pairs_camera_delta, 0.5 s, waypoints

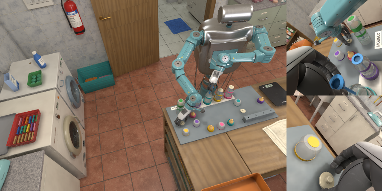R 289 197 1325, 10 63 77, -87 43 -24, 47, tips 16 16 125, 21 79 126, 4 78 126. L 495 -62 1311, 10 64 77, 51 -69 51, 27, tips 16 -24 124, 21 -66 126, 4 -67 125. Base. Camera 2063, -9 -64 -76

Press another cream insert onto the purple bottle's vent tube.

R: position x=+1 y=+7 z=+9 grip=-19 thumb thumb_x=-1 thumb_y=+9 thumb_z=-1 index index_x=+0 index_y=-10 index_z=-1 middle middle_x=+0 middle_y=-11 middle_z=-1 | L: position x=+5 y=+35 z=+42 rotation rx=+0.0 ry=-0.5 rz=-0.5 grip=-3 thumb thumb_x=-1 thumb_y=-2 thumb_z=+0 index index_x=+0 index_y=+1 index_z=+0 middle middle_x=+0 middle_y=+0 middle_z=+0
